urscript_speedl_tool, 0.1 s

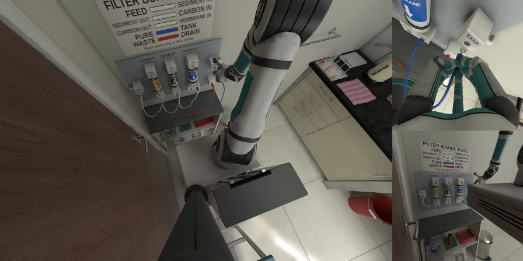R 149 670 664, -22 71 67, 97 22 9, 7, tips 0 -11 145, 10 -3 145, 6 8 145, -5 12 146, -13 -5 145. Base. Camera 1013, 0 93 36, 100 0 0

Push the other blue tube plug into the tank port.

speedl(in_tool([0.025, -0.012, 0.005, -0.12, 0.04, 0.12]), a=5)
rq_move(255)
set_thumb([0.000, 0.000, 0.000])
set_index([0.000, 0.000, 0.000])
set_middle([0.000, 0.000, 0.000])
set_ring([0.000, 0.000, 0.000])
set_little([0.000, 0.000, 0.000])
set_base([0.000, 0.000, 0.00])
